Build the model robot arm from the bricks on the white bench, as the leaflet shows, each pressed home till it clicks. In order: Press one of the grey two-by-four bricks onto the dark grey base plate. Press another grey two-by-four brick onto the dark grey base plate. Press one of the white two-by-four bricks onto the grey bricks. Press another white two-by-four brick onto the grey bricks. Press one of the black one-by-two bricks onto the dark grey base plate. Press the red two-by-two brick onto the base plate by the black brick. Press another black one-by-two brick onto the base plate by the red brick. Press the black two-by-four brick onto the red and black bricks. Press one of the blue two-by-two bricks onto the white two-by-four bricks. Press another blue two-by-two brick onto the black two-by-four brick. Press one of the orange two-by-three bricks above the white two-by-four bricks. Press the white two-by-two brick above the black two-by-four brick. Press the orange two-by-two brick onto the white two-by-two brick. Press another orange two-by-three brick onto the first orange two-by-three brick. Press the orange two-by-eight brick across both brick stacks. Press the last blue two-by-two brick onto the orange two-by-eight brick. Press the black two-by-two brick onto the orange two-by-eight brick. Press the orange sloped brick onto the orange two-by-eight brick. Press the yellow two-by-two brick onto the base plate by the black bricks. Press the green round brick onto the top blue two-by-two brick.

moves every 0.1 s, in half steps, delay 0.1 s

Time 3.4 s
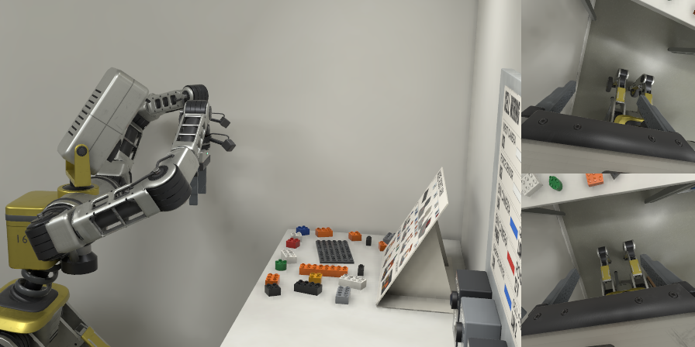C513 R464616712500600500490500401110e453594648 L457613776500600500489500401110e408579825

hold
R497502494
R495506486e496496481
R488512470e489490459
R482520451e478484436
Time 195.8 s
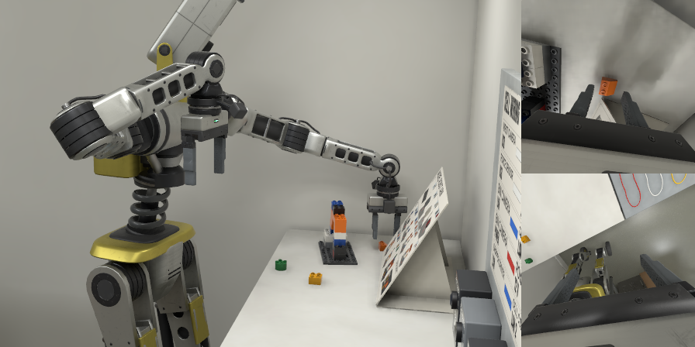C513 R475581615500600500459500409110e426550569 L597663779500600500600500499050e528589787

hold
L500514500
L500528500
L499530499
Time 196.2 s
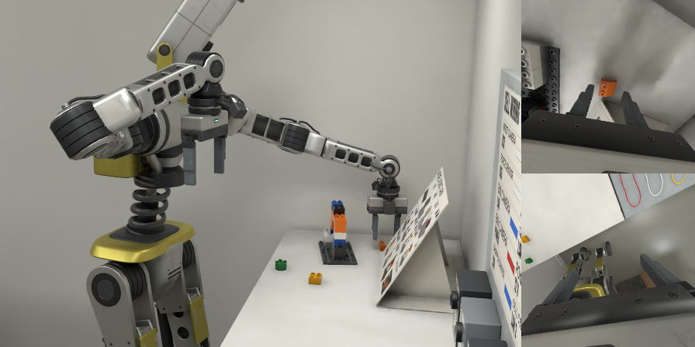C513 R475581615500600500459500409110e426550569 L597666779500600500600500499050e528590786

L500524500
L500518500
L500512500
hold
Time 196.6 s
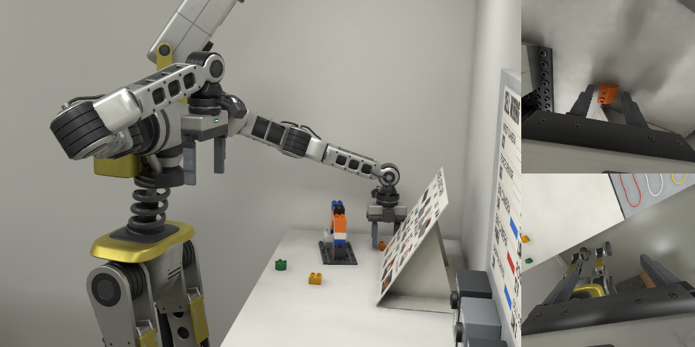C513 R475581615500600500459500409110e426550569 L597670779500600500600500499050e528592784

hold
L500500500500500500497
hold
L500500500500500500497
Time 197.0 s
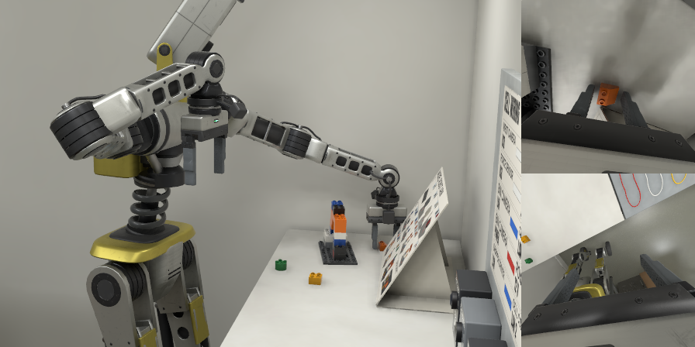C513 R475581615500600500459500409110e426550569 L597670779500600500600500499047e528592784

L500498500500500500497
L500498500500500500497
L500500500500500500497
L500500500500500500497
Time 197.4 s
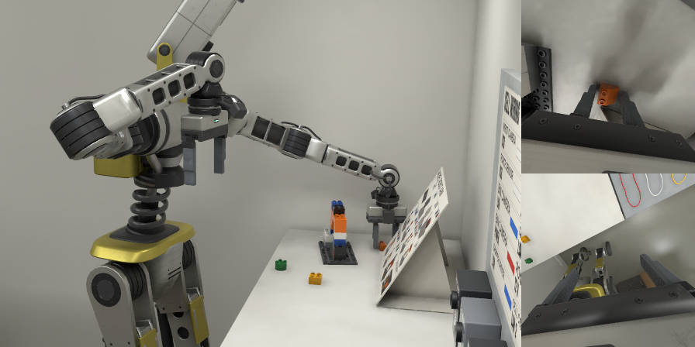C513 R475581615500600500459500409110e426550569 L597670779500600500600500499041e528592784

L500500500500500500497
L500500500500500500497
L500500500500500500497
L500500500500500500497
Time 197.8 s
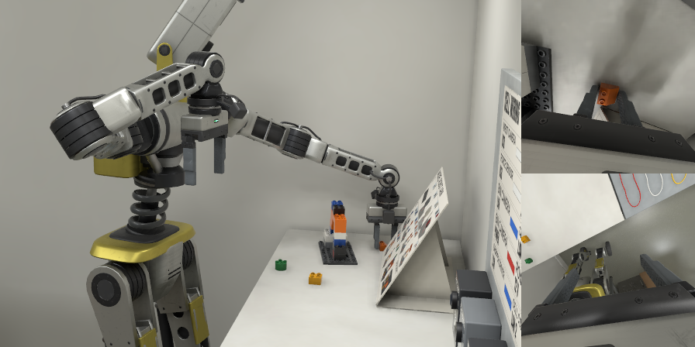C513 R475581615500600500459500409110e426550569 L597670779500600500600500499035e528592784

L500500500500500500497
L500500500500500500497
L500500500500500500497
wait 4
L501492501
L500482506
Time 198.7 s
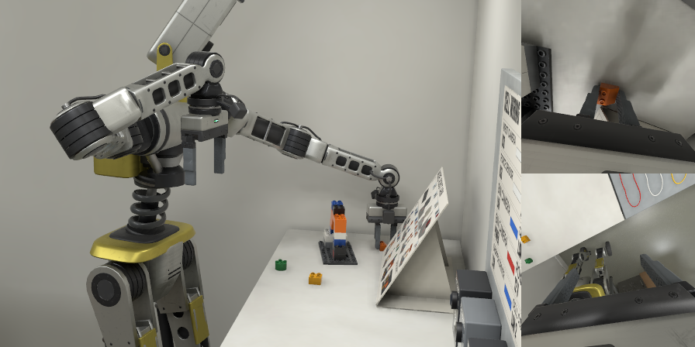C513 R475581615500600500459500409110e426550569 L597670779500600500600500499031e528592784

L494474517500504500500
L486476526500514500500
L486482529500532500500
L489488524500548500500
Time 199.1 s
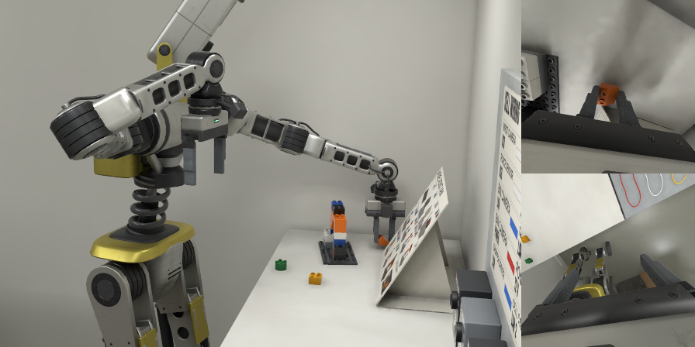C513 R475581615500600500459500409110e426550569 L595665783500600500600500492031e526589789

L489488521499562501500
L491488522499570501500
L491490522500564500500
L492496518500552500500
